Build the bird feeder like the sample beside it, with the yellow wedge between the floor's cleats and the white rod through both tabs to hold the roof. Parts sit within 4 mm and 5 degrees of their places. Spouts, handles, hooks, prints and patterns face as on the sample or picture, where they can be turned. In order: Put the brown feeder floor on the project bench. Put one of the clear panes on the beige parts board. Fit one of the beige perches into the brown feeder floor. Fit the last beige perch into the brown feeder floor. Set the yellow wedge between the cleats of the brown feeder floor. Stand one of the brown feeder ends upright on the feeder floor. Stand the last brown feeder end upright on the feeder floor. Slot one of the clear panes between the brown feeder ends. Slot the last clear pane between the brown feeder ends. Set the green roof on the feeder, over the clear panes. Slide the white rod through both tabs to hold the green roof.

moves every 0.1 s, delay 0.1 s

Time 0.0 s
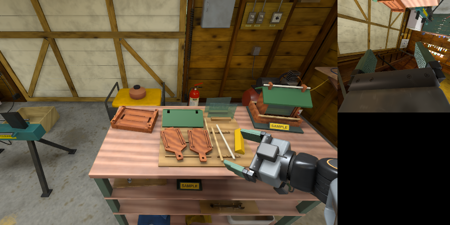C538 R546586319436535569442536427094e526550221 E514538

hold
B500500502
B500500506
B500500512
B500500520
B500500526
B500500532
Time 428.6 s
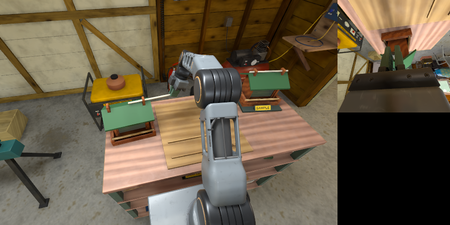C548 R505634400468594491528500404008e530563325 E488548

R464500489
R467500490
R476500493
R485499496
R494499498
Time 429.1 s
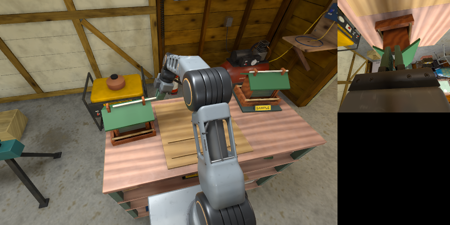C548 R489634395468594491528500404008e523561322 E488548

hold
R500500500
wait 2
R498500500
R495500499
R494500498
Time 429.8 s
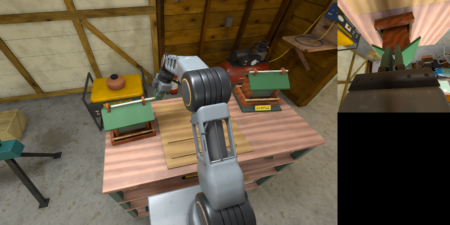C548 R487634395468594491528500404008e523561322 E488548

R494499498
R495499499
R495500499
R495500498
R494500498
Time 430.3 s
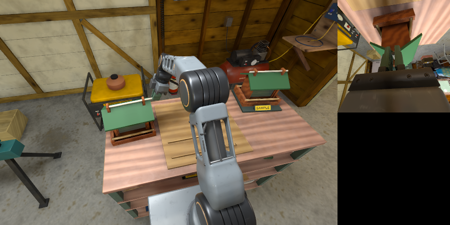C548 R484634394468594491528500404008e521561322 E488548

R494500498
R495500498
R496500498
R495499499
R495500499
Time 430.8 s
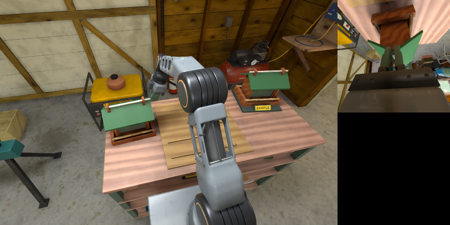C548 R481634393468594491528500404008e520560321 E488548

R495500499
R495500498
R494500498
R494500498
R495500499
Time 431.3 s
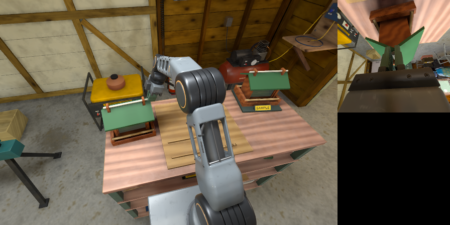C548 R478634392468594491528500404008e519561321 E488548

R497500499
R497500499
R497499499
hold
R499500500
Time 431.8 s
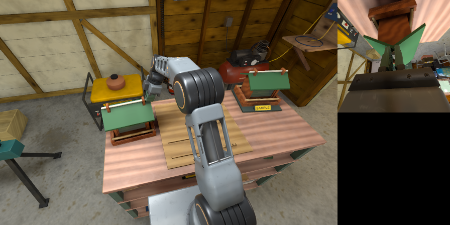C548 R477634392468594491528500404008e518561321 E488548

hold
hold
R500500500500500500510
hold
hold
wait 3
